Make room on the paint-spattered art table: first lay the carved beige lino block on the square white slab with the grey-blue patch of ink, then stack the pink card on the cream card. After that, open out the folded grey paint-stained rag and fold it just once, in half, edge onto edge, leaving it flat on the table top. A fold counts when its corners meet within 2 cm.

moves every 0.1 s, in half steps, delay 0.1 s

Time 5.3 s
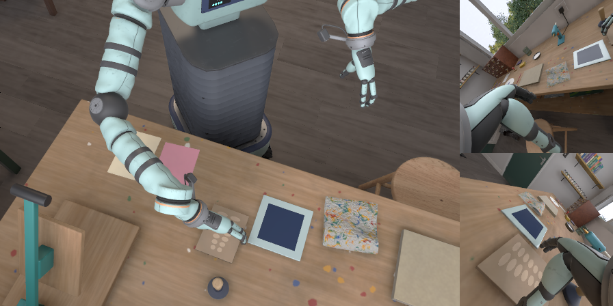C563 R494738316504600499593496464081t513478597i518600597m503601599e425694381 L577692394500600500458500591081t513510603i518411604m503411605e622661465

R499504502
R499512502497500500500
R500514503
R500512503
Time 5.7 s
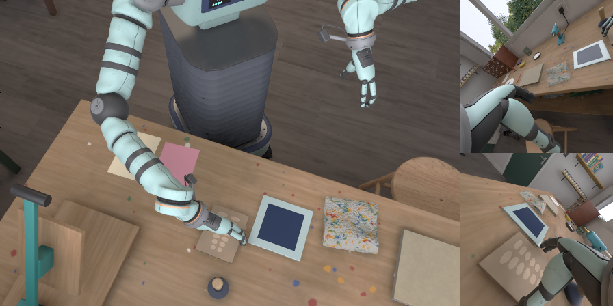C563 R494740316504600498593496465081t513478597i518600597m503601599e425695381 L577692394500600500458500591081t513510603i518411604m503411605e622661465

hold
hold
Rt500502502i500498502m500497502
R498498503t500508505i500492505m500491505
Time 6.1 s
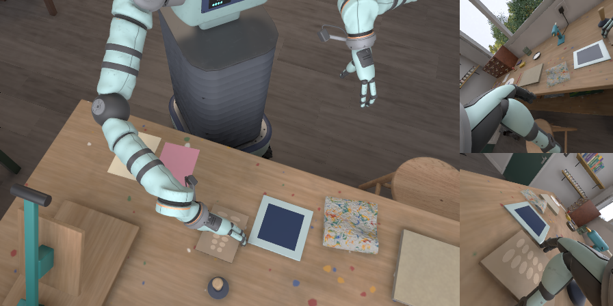C563 R494741316504600498593496464081t513478597i518600598m503600599e426696381 L577692394500600500458500591081t513510603i518411604m503411605e622661465

Rt500507504i500496503m500499500
Rt500506502i500496501m500498500
Rt500510502i500495501m500497500
Rt500513503i500492502m500495501
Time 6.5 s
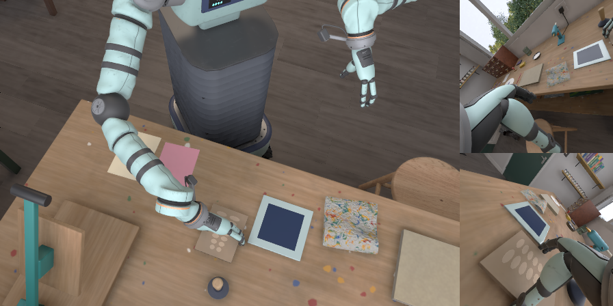C563 R494741316504600498593496464081t513484600i518595600m503597600e425696381 L577692394500600500458500591081t513510603i518411604m503411605e622661465

hold
Rt500512503i499492502m500496501
Ri499492503
R502498501t500512503
Rm500497501
Rt500513503i500492503m500496502
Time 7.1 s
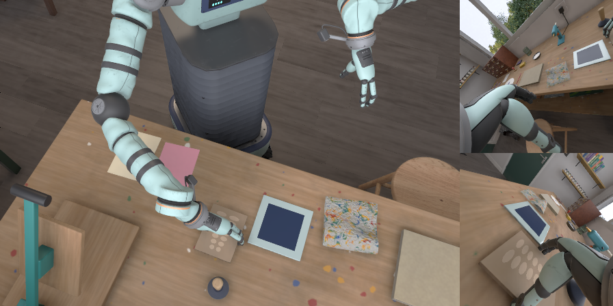C563 R494741316503600498593496464081t513487601i517593601m503594602e426696381 L577692394500600500458500591081t513510603i518411604m503411605e622661465

hold
hold
Rt500513503i500491503m500495501
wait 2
R500492503
R500484503
R506472502
R515462503t500513503i500492503m500495502
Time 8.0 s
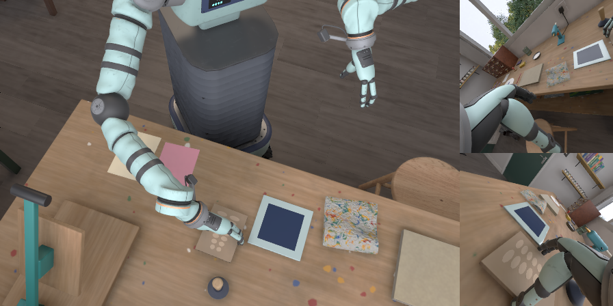C563 R494740316504600498593496464081t513490602i518591602m503593602e425695381 L577692394500600500458500591081t513510603i518411604m503411605e622661465

R536458508t500509503i500494503m500495503
R556462510t500491499i500503500m500502501
R575474511i500506498
R553486508t500488497
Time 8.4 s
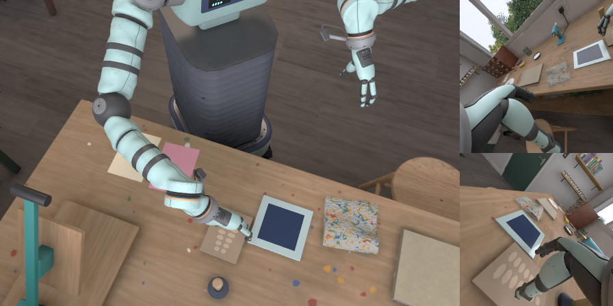C563 R501732317504600498593496464072t513500606i518583606m503587605e429692379 L577692394500600500458500591081t513510603i518411604m503411605e622661465

R518494505i500504499m500501500
hold
hold
hold
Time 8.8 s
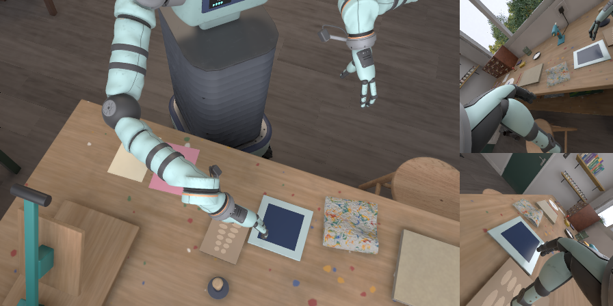C563 R508731318504600498593496464081t512489603i518590604m503591605e433692378 L577692394500600500458500591081t513510603i518411604m503411605e622661465

hold
hold
hold
hold
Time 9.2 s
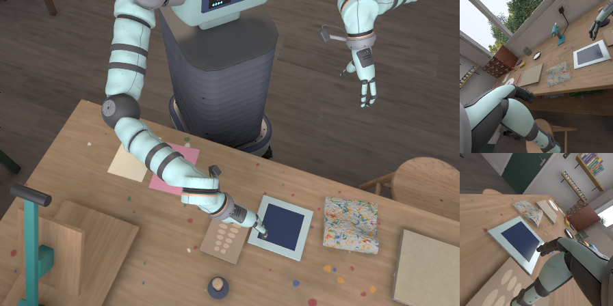C563 R508731318504600498593496464081t513488603i518590604m503590605e433692378 L577692394500600500458500591081t513510603i518411604m503411605e622661465

R492498504t500494497i500506497m500506497
R485500504t500490494i500512492m500511493
R473504503t502488493i500512492m500512493
R461508504t499492495m500508495
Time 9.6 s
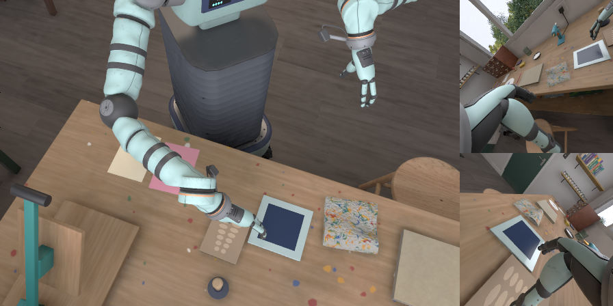C563 R506732318504600498593496464081t513482599i518597601m503598600e432692378 L577692394500600500458500591081t513510603i518411604m503411605e622661465

R455510505t500496497
R454510507500502500500
R454512507
R458512505
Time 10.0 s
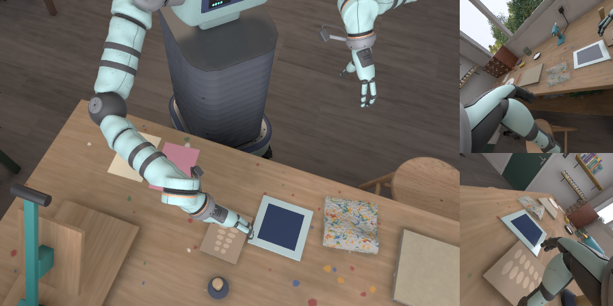C563 R496735319504600498593496464081t513476595i518603596m503603597e424693381 L577692394500600500458500591081t513510603i518411604m503411605e622661465

R468512504
R476514503
R486516502
R496514502
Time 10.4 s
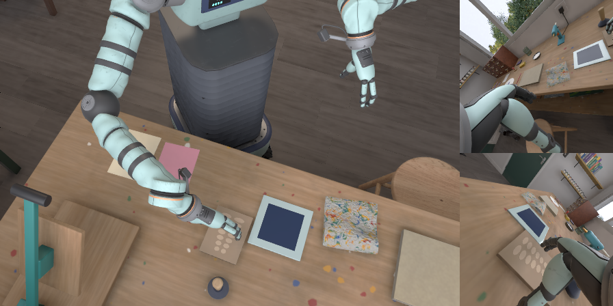C563 R490739319504600498593496464081t513476595i518603596m503603597e419695383 L577692394500600500458500591081t513510603i518411604m503411605e622661465

R500510503
R499506504
R491502506
R482498509
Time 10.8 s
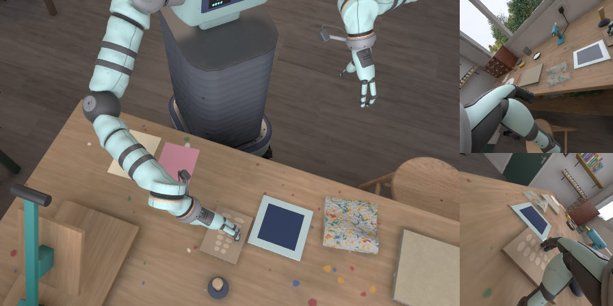C563 R489741320504600498593496464081t513476595i518603596m503604597e420696384 L577692394500600500458500591081t513510603i518411604m503411605e622661465

R475496512
R478496511
R488492506
R499486502
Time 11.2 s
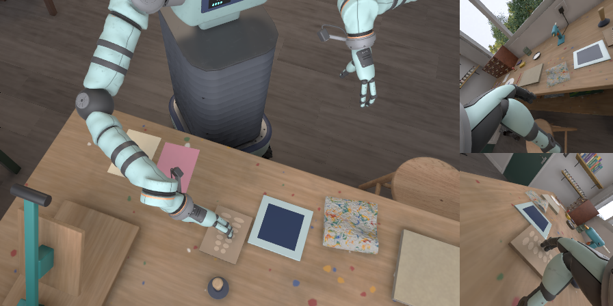C563 R484741321504600498593496464081t513476595i518603596m503604597e415696386 L577692394500600500458500591081t513510603i518411604m503411605e622661465

R508484499
R518482495
R527486489
R531492487
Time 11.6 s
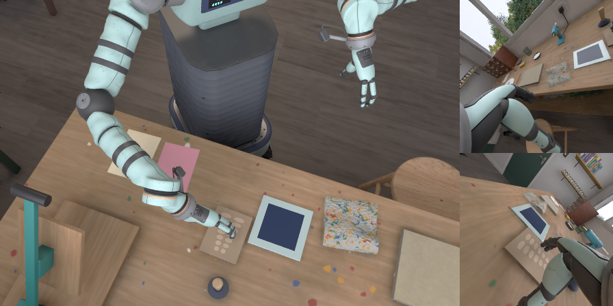C563 R488738320504600498593496464081t513476595i518603596m503604597e418695384 L577692394500600500458500591081t513510603i518411604m503411605e622661465

R526494491
R518494495
hold
hold
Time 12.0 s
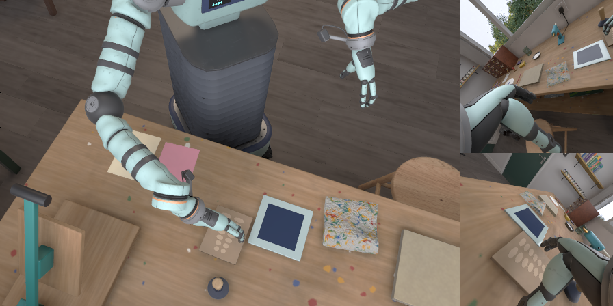C563 R492738318504600498593496464081t513476595i518603596m503604597e422694382 L577692394500600500458500591081t513510603i518411604m503411605e622661465

hold
R490502508503500502500
R482508512505500506500
R486512510
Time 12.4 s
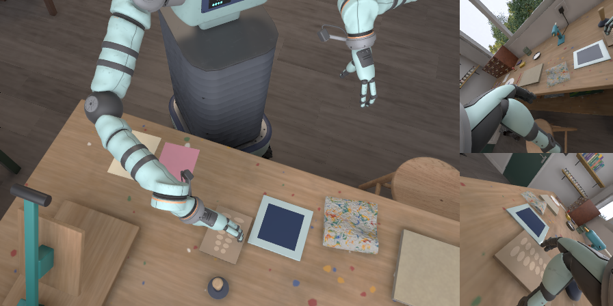C563 R491739319502600500593498464081t513476595i518603596m503604597e422694382 L577692394500600500458500591081t513510603i518411604m503411605e622661465

R494514505
R491508506
R482502509
R479500510
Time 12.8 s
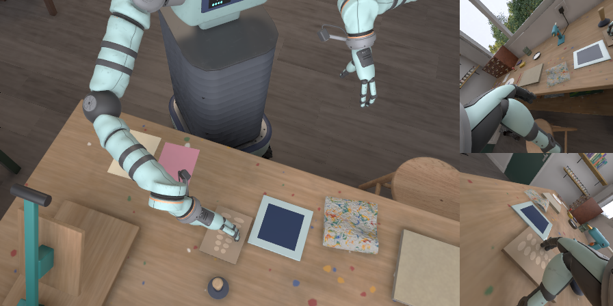C563 R488741320501600500593499464081t513476595i518603596m503606596e420695383 L577692394500600500458500591081t513510603i518411604m503411605e622661465

R479500510m501496502
R485500507
Rm500495502
Rm500494502
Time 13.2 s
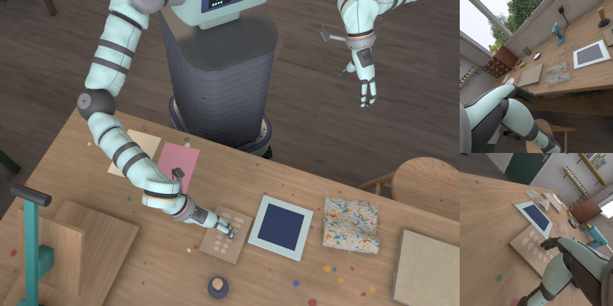C563 R485741321502600500593498464081t513476595i518603596m504607596e417695385 L577692394500600500458500591081t513510603i518411604m503411605e622661465

Rm500493502
R498498503
R498494503m500493503
R499490502
R508486499
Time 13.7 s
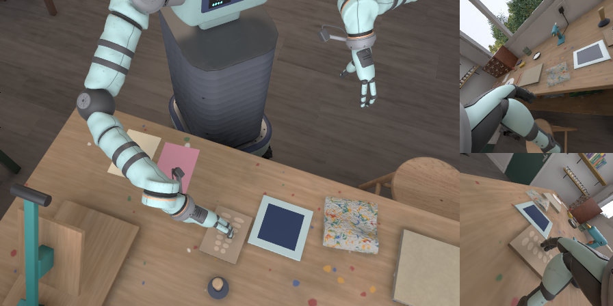C563 R485741321501600500593499464081t513476595i518603596m504602597e416695385 L577692394500600500458500591081t513510603i518411604m503411605e622661465

R519482494498500499500m500498501
R527484489498500496500m500503499
R528490488498502496500m500504498
R524492490498502496500
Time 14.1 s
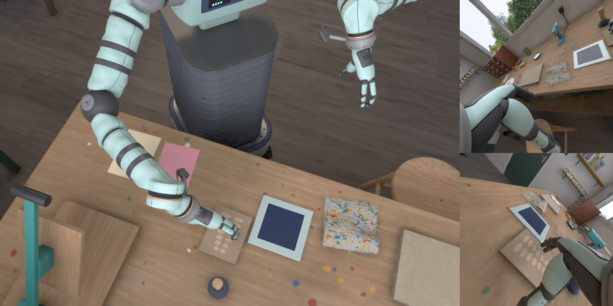C563 R489738319503600500593497463081t513476595i518603596m504600598e419694383 L577692394500600500458500591081t513510603i518411604m503411605e622661465

R516494494498500496500m500502499
R508496499
hold
hold
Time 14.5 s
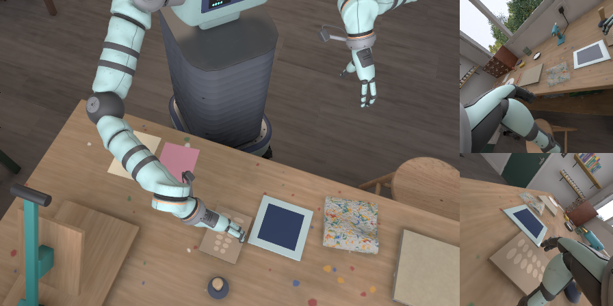C563 R492738317505600499593495463081t513476595i518603596m504603597e423695382 L577692394500600500458500591081t513510603i518411604m503411605e622661465

R501496498t500502502i500497502m500498502
R505496493500500503500t500503502i500498501m500499500
R509498487502500504500t500502501i500498501m500499501
R510500482501500506500t500503501i500498501m500499500
R510504482t500507503i500495502m500497501
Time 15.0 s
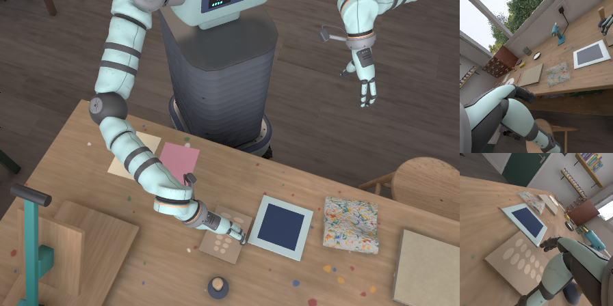C563 R494738315503600500593497463081t513478597i518600597m504602597e427693380 L577692394500600500458500591081t513510603i518411604m503411605e622661465

R506506487500500503500t500499500i500500501m500499501
R503510495t500501501i500500501m500499501
R500510500t500496498i500502499m500501500
R499506502i500501499
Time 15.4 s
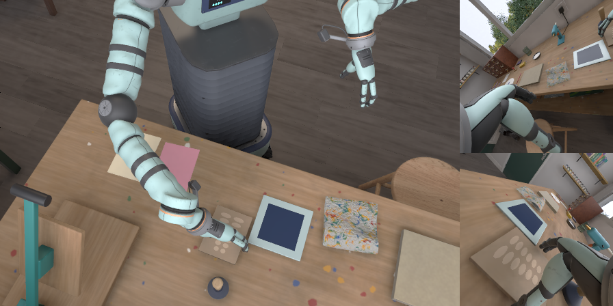C563 R495740312501600500593499463081t513480598i518599598m504600598e431693379 L577692394500600500458500591081t513510603i518411604m503411605e622661465

R500502503
R500500503
hold
hold
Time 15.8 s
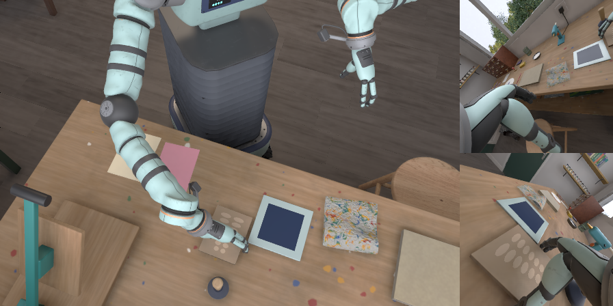C563 R495742312501600500593499463081t513478597i518600597m504601598e432694379 L577692394500600500458500591081t513510603i518411604m503411605e622661465

R490496508
R480496511
R478496511
R479496510
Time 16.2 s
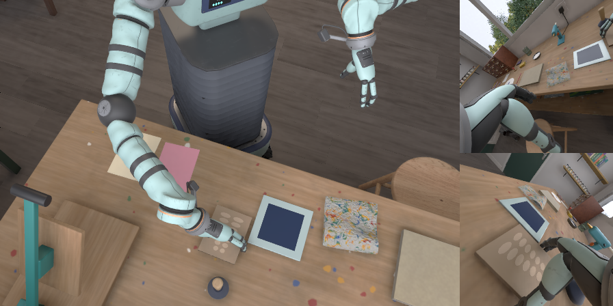C563 R493742313501600500593499463081t513478597i518601597m504601598e429694380 L577692394500600500458500591081t513510603i518411604m503411605e622661465

R491494506
R502492501i500499501
R506494499
hold
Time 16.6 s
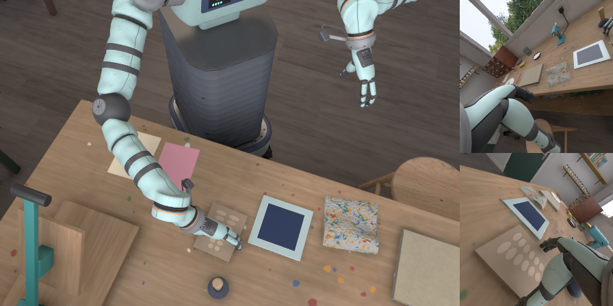C563 R491742314501600500593499463081t513478597i518600597m504601598e427694380 L577692394500600500458500591081t513510603i518411604m503411605e622661465

hold
hold
R502496511
R508496520500502500500
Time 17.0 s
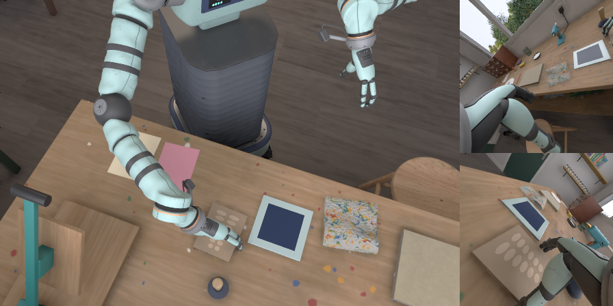C563 R492742314501600500593499463081t513478597i518600598m504601598e427694380 L577692394500600500458500591081t513510603i518411604m503411605e622661465

R508498523500504500500
R508498520500504500500
R505498513
hold
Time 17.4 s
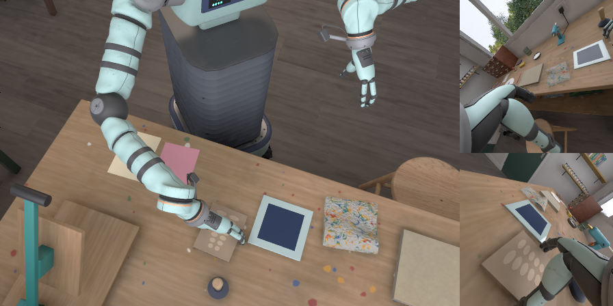C563 R493742318501600500592499461081t513478597i518600598m504601598e425695381 L577692394500600500458500591081t513510603i518411604m503411605e622661465

hold
Rt500502501i500497502m500498502
Rt500508505i500494504m500492506
Rt500510506m500490506
Ri500493504m500494503
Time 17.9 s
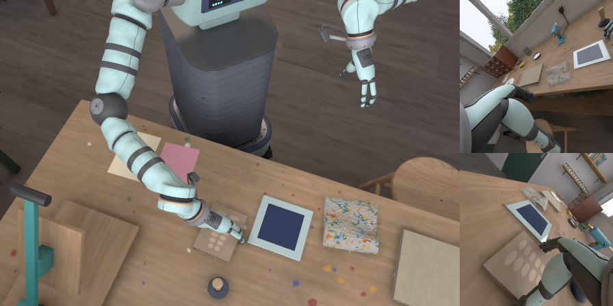C563 R493742318501600500592499461081t513482599i518597600m504598601e425695382 L577692394500600500458500591081t513510603i518411604m503411605e622661465

Rt500501500i500497501
Ri500493502
Rt500507501i500490503m500495501
Rt500512503i500489503m500494501
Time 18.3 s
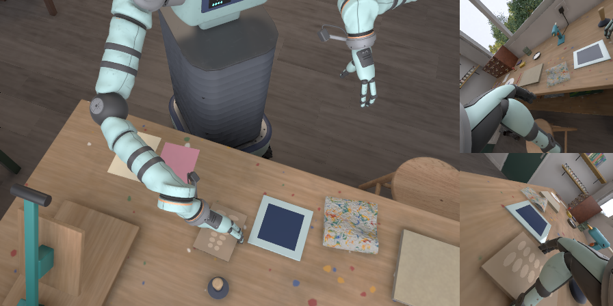C563 R494741318501600500592499461081t513484600i518593602m504595603e424695382 L577692394500600500458500591081t513510603i518411604m503411605e622661465

hold
Rt500514503i499488504m500492502
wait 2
Rt501511503m500492502
R499500502
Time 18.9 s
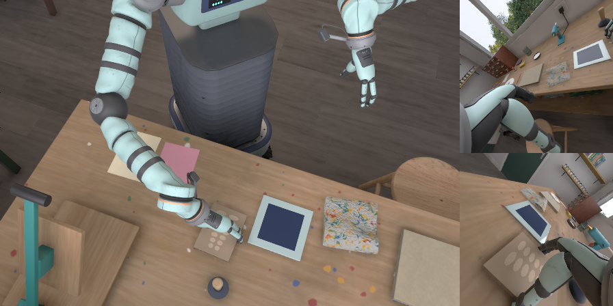C563 R494741318502600500592498461081t513487602i518592603m504592603e424695382 L577692394500600500458500591081t513510603i518411604m503411605e622661465

hold
hold
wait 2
R499492502
R499482502500502503500
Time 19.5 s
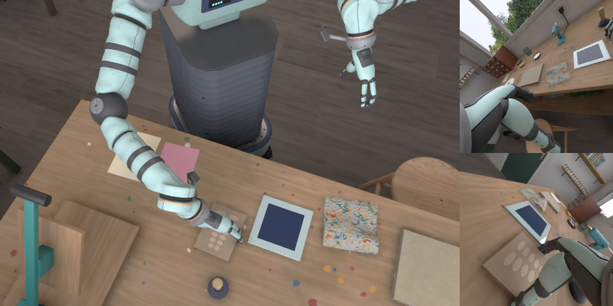C563 R494741318502600500592498461081t513488602i518592603m504592604e424695382 L577692394500600500458500591081t513510603i518411604m503411605e622661465

R499474502
R498474503
R499480502
Rt498512502m500495501
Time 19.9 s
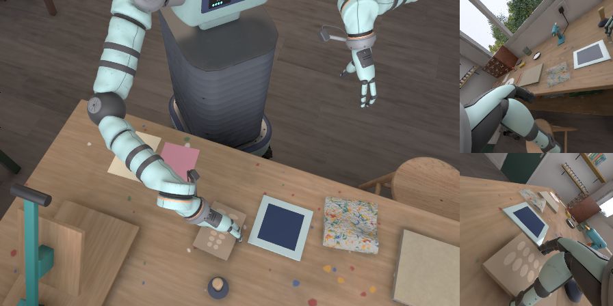C563 R493738318500600500592500460081t514487602i517591603m503591604e423694381 L577692394500600500458500591081t513510603i518411604m503411605e622661465

R500494503
hold
R502496504
R512496504
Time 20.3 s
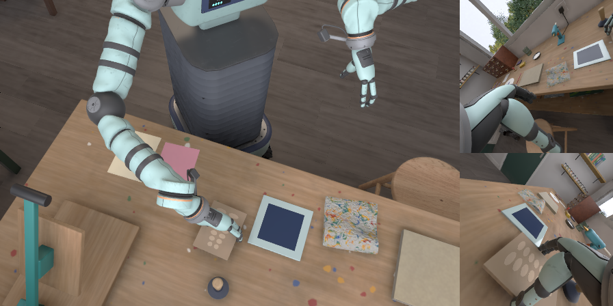C563 R493737318500600500592500460081t513489602i517592603m503592604e423693381 L577692394500600500458500591081t513510603i518411604m503411605e622661465

R524496504500498500500
R544496506
R563494507498498499500
R573494507498496499500
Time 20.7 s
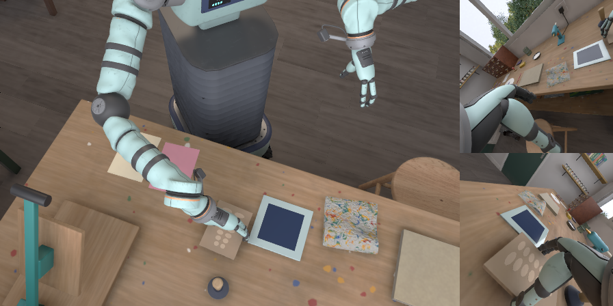C563 R499737318500600500592500461081t513489602i517591603m503592604e428693380 L577692394500600500458500591081t513510603i518411604m503411605e622661465

R578494508
R579494509500498500500
R576494509500496500500
R573494507
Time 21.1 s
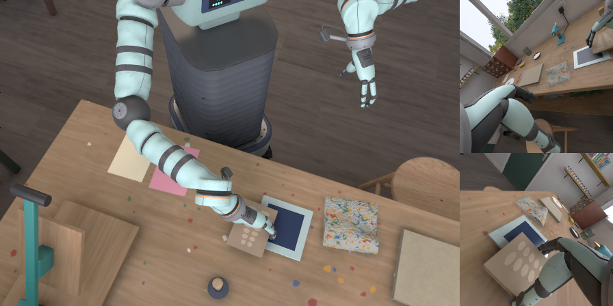C563 R516737320501600500593500463081t513489602i517592603m503592604e441693377 L577692394500600500458500591081t513510603i518411604m503411605e622661465

R568494508498498499500
R550494508498498499500
R530494506
R514494505
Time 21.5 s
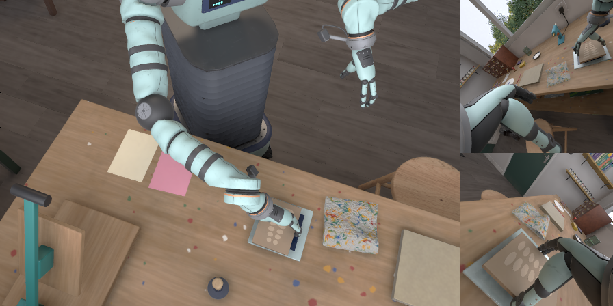C563 R531737321501600500594499466081t513489602i517591603m503592604e454691377 L577692394500600500458500591081t513510603i518411604m503411605e622661465

hold
hold
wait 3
R496496502
hold
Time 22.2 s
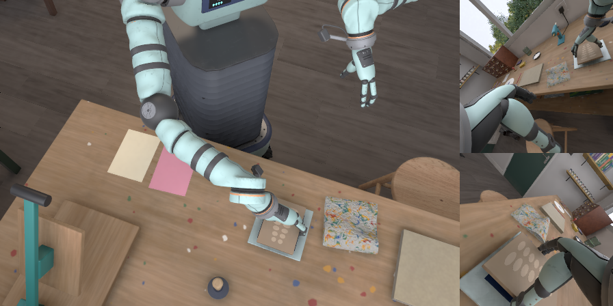C563 R533736321501600500594499466081t513489602i517591603m503592604e456691377 L577692394500600500458500591081t513510603i518411604m503411605e622661465

hold
hold
R498502503
R498508503
R499512504
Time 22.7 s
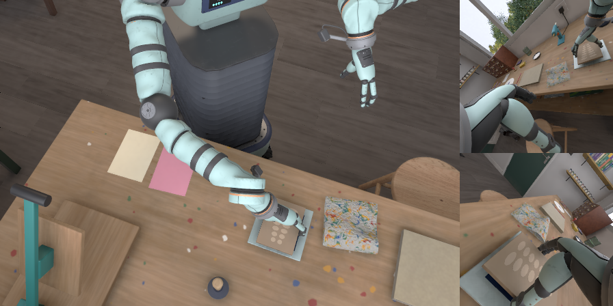C563 R532737321501600500594499466081t513489602i517591603m503592604e456691377 L577692394500600500458500591081t513510603i518411604m503411605e622661465

R499512504t500508502i500492503m500496501
R498506503t500503501i500498501m500499500
Rt500499500i500500499m500501500
Rt500499499i500501499m500501499
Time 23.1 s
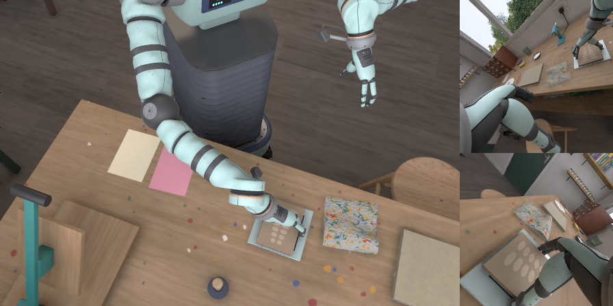C563 R533740321501600500594499466081t513488602i518593603m503592604e456692378 L577692394500600500458500591081t513510603i518411604m503411605e622661465

Rt500498499i500501499m500501499
Rt500498499i500502499m500502499
Rt500495497i500505496m500506496
Rt503490494i500508494m500509494
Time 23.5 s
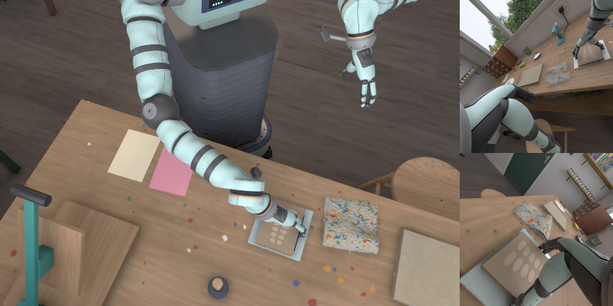C563 R532740321501600500594499466081t513485601i518595601m503595603e456692378 L577692394500600500458500591081t513510603i518411604m503411605e622661465

Rt499492495i500506496
Rt498496497m500503498
Rt498500500
hold
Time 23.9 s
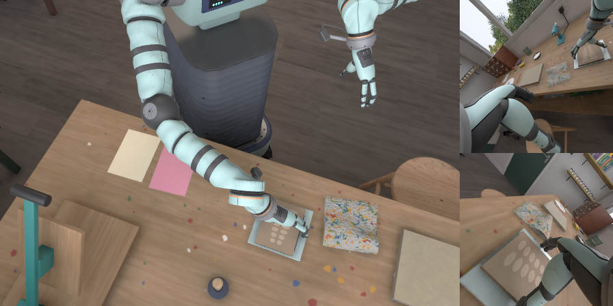C563 R532740321501600500594499466081t513476596i518602596m503603597e457692378 L577692394500600500458500591081t513510603i518411604m503411605e622661465

hold
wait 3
R498492503 L498492503
R498478503e511482505 L498480503e498474503
R499464502e518466513 L498466503498500499500e494452508
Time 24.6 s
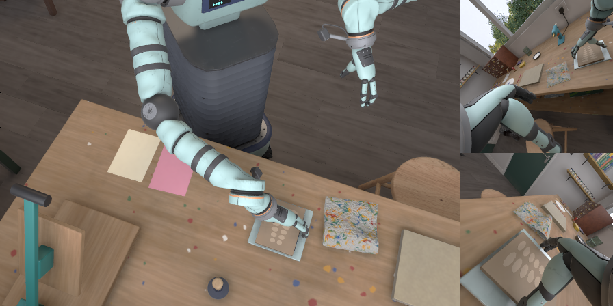C563 R532739321501600500594499466081t512477596i518602596m503602597e456692378 L577692394500600500458500591081t513510603i518411604m503411605e622660465

R498452503498500499500e522454518 L497454505e492444511
R497446505e523450519 L497448505e490442510
R498448503e526444518 L499448502e492444509
R499458504e529444518 L499458502e492454509
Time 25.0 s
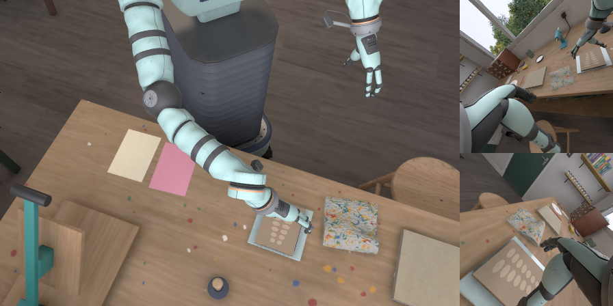C563 R532728321502600499594498466081t512477596i518602596m503602598e459683381 L576681394500600499458501591081t513510603i518411604m503411605e621647467

R499460502e529442518 L500462500e492458509
R499460502e529442518 L500462500e491460506
R498458503e529442515 L497458500e491460506
R498460503e529438515 L496460502e491460506
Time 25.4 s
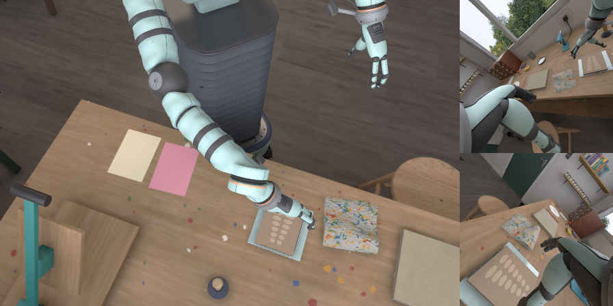C563 R533720321501600499594498466081t512477596i518602596m503602598e464671384 L577672394500600500458500591081t513510603i518411604m503411605e619637469

R497460505e527438514 L498464503e494464505
R498450506497500500500e518442513 L499464502e494464505
R497442505496500499500e509444511 L500462500e492462504
R497436505e506444509 L497462500e492462504
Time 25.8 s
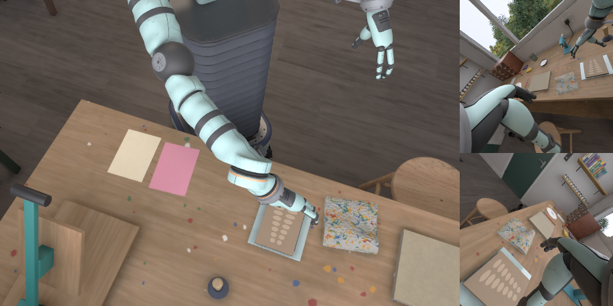C563 R533710321501600498594498466081t512477596i518602596m503602598e468659387 L577664394500600500458501591081t513510603i518411604m503411605e617627471

R495442507497500498500e504448508 L497466500e493464503
R497438505e503446509 L499462502e493462503
R498440506496500499500e504446508 L499464502e493462503
R498456506e516442511 L499474502e493468503
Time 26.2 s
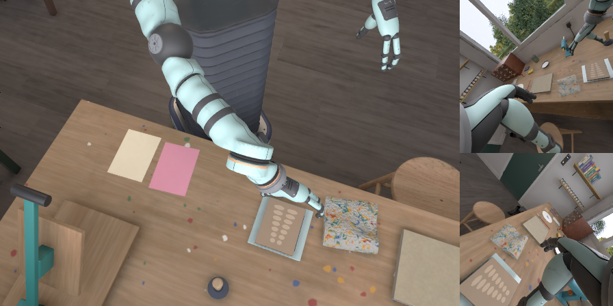C563 R533697321503600496594496466081t512477596i518602596m503602598e468647389 L577657394500600500458501591081t513510603i518411604m503411605e616618472

R497474505e522452510 L500486500502500501500e494480501
Re511480505
hold
hold
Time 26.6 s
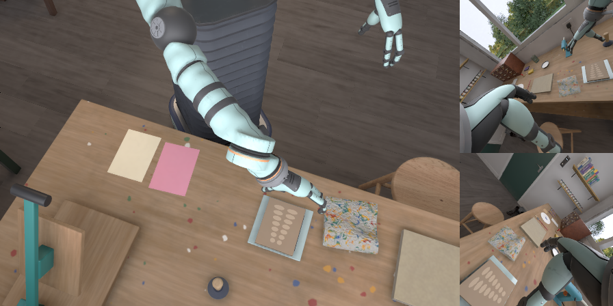C563 R533693321503600495594496466081t512477596i518602596m503602598e470639390 L577655394500600501458499591081t513510603i518411604m503411605e615613473

hold
hold
Rt506503502i500501499m500501500
Rt530521505i501507496m500506499
